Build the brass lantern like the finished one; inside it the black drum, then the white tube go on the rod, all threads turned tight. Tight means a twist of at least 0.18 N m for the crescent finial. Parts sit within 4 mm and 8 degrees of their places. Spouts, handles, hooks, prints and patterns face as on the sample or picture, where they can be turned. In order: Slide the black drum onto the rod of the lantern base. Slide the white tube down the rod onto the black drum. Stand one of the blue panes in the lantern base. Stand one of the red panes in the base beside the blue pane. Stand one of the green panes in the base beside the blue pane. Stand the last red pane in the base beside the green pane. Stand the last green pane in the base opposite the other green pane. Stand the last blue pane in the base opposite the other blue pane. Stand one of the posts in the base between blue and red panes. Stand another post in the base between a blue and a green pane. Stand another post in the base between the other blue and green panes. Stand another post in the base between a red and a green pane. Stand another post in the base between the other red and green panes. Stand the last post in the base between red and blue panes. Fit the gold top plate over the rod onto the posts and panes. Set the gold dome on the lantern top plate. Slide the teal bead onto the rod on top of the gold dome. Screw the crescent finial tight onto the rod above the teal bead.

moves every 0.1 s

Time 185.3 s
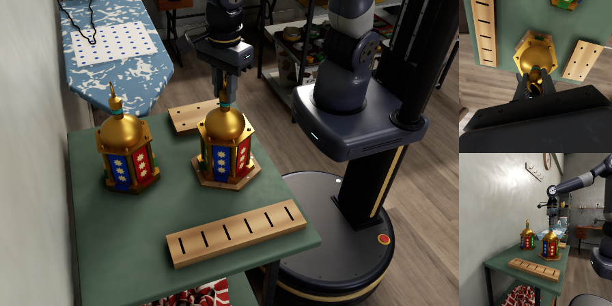C543 R500619419500600500425501566025e563529465

hold
hold
R500499502500500500517
hold
hold
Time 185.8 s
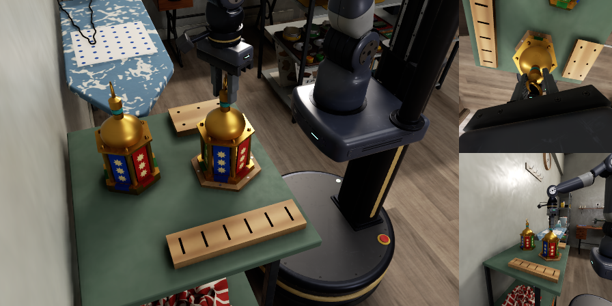C543 R500619419500600500425500567035e563529465

hold
hold
hold
R500500500500488500500
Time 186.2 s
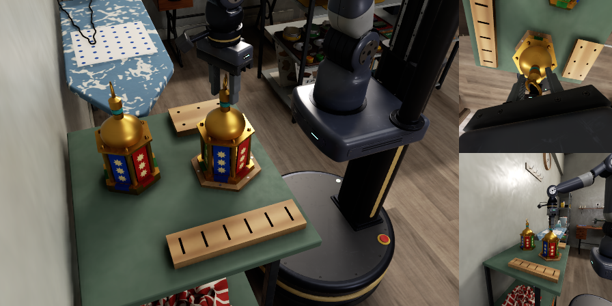C543 R500619419500600500425501567042e563529465

R500500500500467500500
R501500501499452500500
R501500501499447500500
R500499501499446500500
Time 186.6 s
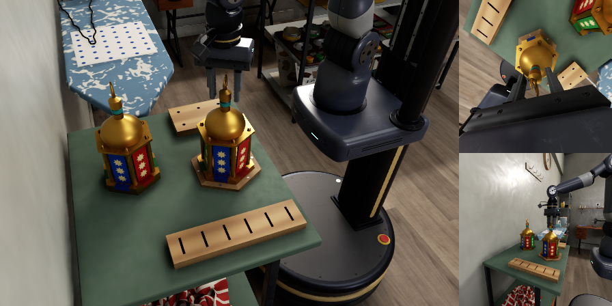C543 R500619419501600500401501511042e563529465

R500499501500445501500
R500500501499446501500
R501500501499446500500
R500500501499447500500
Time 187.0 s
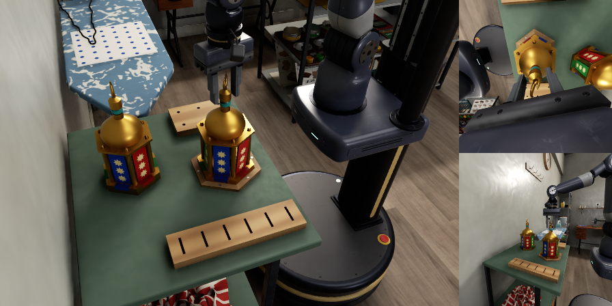C543 R500619419501600500423500436042e563529465

R500499500499446501500
R500499501500446501500
R501499501500445500500
R500500501499446500500
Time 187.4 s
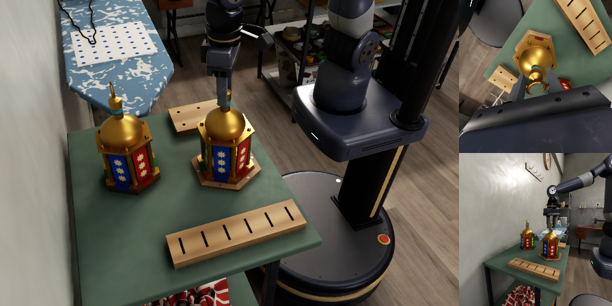C543 R500619419501600500493500400042e563529465

R500500500499446500500
R501500501499446501500
R501499501500446501500
R500499501500446501500
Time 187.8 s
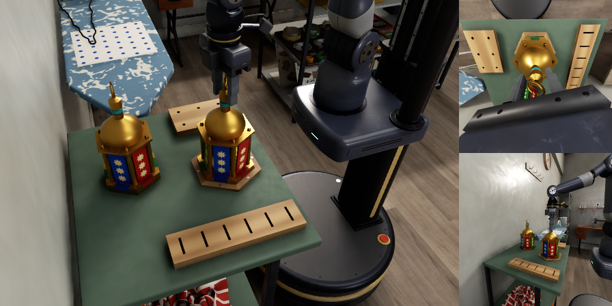C543 R500619419501600500567499426042e563529465

R500500500499446500500
R500500501499445500500
R500499501500446500500
R500499501500446501500
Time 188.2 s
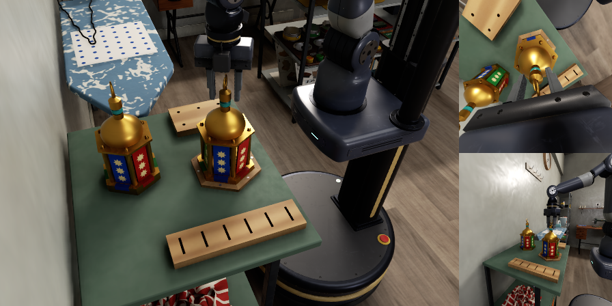C543 R500619419501600500600499497042e563529465

R500500500499446501500
R501500501499459500500
R501500501500479500500
hold
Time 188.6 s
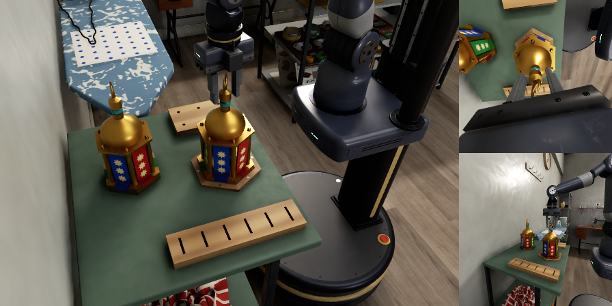C543 R500619419501600500585499553042e563529465

hold
R500499501500501500460
R500499501500500500460
R500499501500500500461
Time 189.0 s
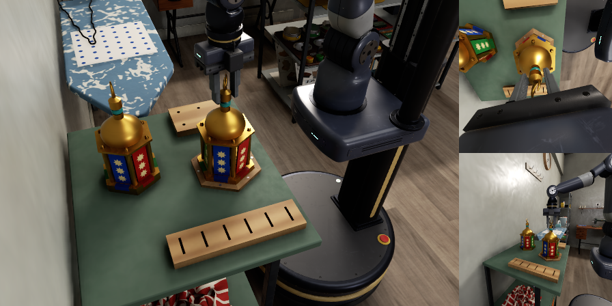C543 R500619419501600500585499553029e563529465

hold
hold
hold
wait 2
R500500501500522500500
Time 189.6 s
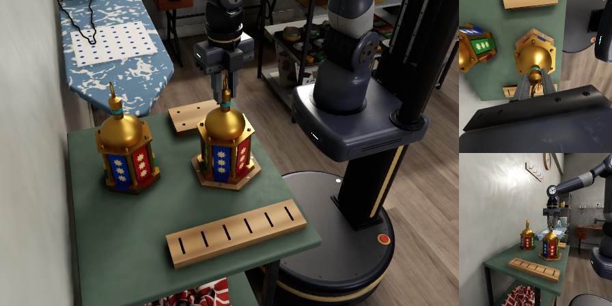C543 R500619419501600500587499550025e563529465

R500500501500545500500
R500500501500554499500
R500500500500554499500
R500500500501554499500
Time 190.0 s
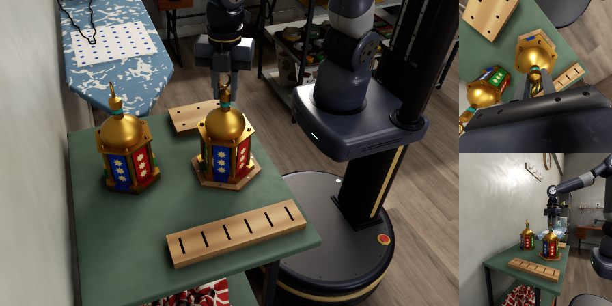C543 R500619419500600499597500474025e563529465

R500500501501554499500
R500500501500555499500
R500500501500554499500
R500500501500554499500
